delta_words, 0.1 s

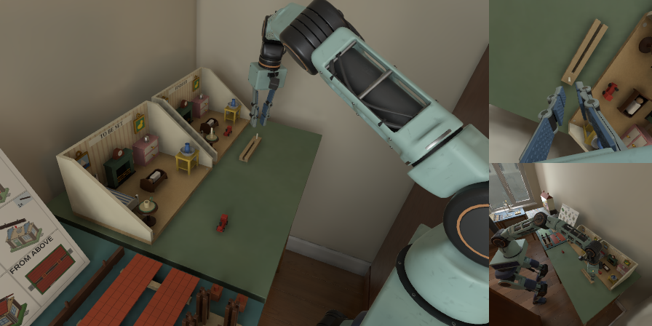R 93 472 909, -4 100 7, -91 0 -41, 22. Base. Camera 557, 6 58 81, 100 -10 0

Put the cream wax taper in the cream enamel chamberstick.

R right 0 tipaway 0 B500500500
